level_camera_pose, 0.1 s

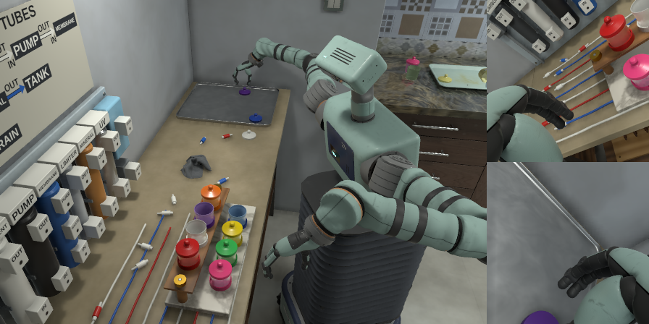R -3 796 1752, 0 100 -1, -97 0 25, 40, tips 13 13 104, 20 65 105, 6 66 105. L 92 665 531, 0 100 0, 98 0 20, 64, tips 13 -1 105, 20 -77 105, 5 -78 105. Base. Camera 1727, 0 59 81, 100 0 0
R499699688500600499403500525040t500500500i500500500m500500500 L523666383500600500598500520064t500500500i500500500m500500500 B500500500

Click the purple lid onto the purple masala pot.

R501702694500600500404500527040t500499500m500501500
